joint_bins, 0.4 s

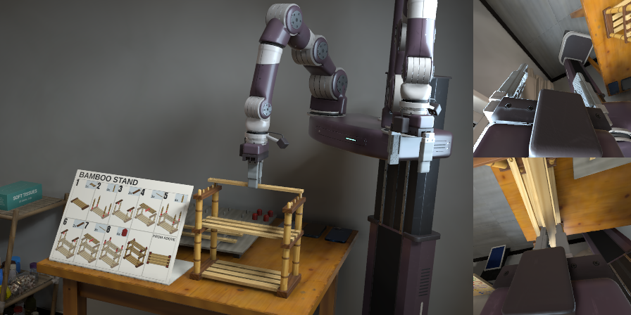R joints -22 49 -3 120 0 14 70, 393 -56 291, 0 0 -100, -74 -67 0, 17. L joints 51 2 11 145 0 22 -51, 194 355 426, 1 1 -100, 1 -100 -1, 94. Torso joints 938. Base. Camera 1201 1410 695, -44 -87 -19, -89 44 5

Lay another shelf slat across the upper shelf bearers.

129 128 129 129 131 124 124 0 128 128 128 128 128 128 128 255 128 128 128 128
